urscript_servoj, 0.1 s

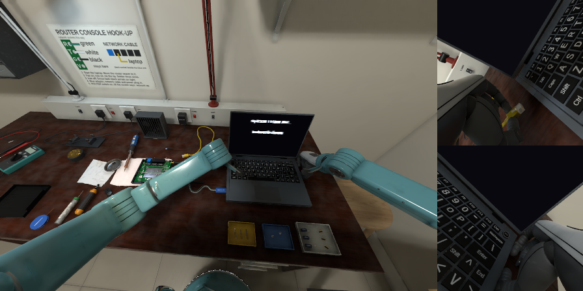R joints 51 58 -58 103 36 -56 50, 552 -321 751, 0 0 -100, 100 -1 0, 10, tips 17 26 107, 17 68 108, 6 35 76. L joints 51 7 -56 93 3 -92 42, 551 40 773, 3 23 -97, -99 15 1, 2, tips 18 -34 106, 18 -58 108, 6 -45 63. Torso joints 226. Base. Head 3 47. Camera 182 4 1279, 68 4 -73, 6 -100 0
servoj([0.8936, 1.0202, -1.0175, 1.7891, 0.6260, -0.9718, 0.8645]) # right
rq_move(229) # right
set_thumb([0.017, 0.026, 0.107]) # right
set_index([0.017, 0.068, 0.108]) # right
set_middle([0.006, 0.035, 0.076]) # right
servoj([0.8975, 0.1300, -0.9859, 1.6244, 0.0438, -1.6064, 0.7271]) # left
rq_move(249) # left
set_thumb([0.018, -0.034, 0.106]) # left
set_index([0.018, -0.058, 0.108]) # left
set_middle([0.006, -0.045, 0.063]) # left
set_torso([0.226])
set_base([0.000, 0.000, 0.0000])
set_head([0.0602, 0.8147])

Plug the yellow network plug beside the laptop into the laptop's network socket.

servoj([0.8941, 1.0200, -1.0186, 1.7906, 0.6243, -0.9723, 0.8625]) # right
set_thumb([0.017, 0.027, 0.106]) # right
set_middle([0.006, 0.035, 0.075]) # right
servoj([0.9060, 0.1196, -0.9851, 1.5852, 0.0400, -1.5810, 0.7244]) # left
rq_move(254) # left
set_thumb([0.019, -0.042, 0.103]) # left
set_index([0.020, -0.050, 0.103]) # left
set_middle([0.006, -0.044, 0.064]) # left
set_head([0.0577, 0.8148])
